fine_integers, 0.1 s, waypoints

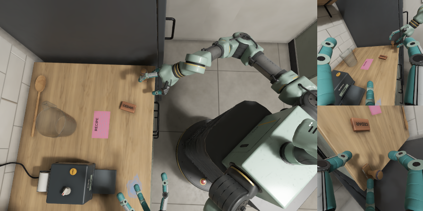R 545 115 95, 45 58 -67, 89 -26 37, 85, tips 0 -51 147, 44 26 147, -44 26 147. L 256 407 265, 94 -34 -7, -32 -92 21, 142, tips 0 82 147, 71 -41 147, -71 -41 147. Camera 297 290 966, 16 -15 -98, -68 -73 0
54510,11477,9471,-20644,-18002,-11858,8525,0,-5066,14657,4367,2557,14697,-4367,2557,14697,25583,40739,26503,20533,-1369,18412,14210,0,8202,14656,7109,-4106,14652,-7110,-4106,14652

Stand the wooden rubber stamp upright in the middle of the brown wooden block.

54407,11485,9478,-20478,-18009,-11924,8507,0,-5036,14683,4395,2586,14698,-4395,2586,14698,25588,40728,26499,20529,-1377,18423,14210,0,8202,14656,7109,-4106,14652,-7110,-4106,14652
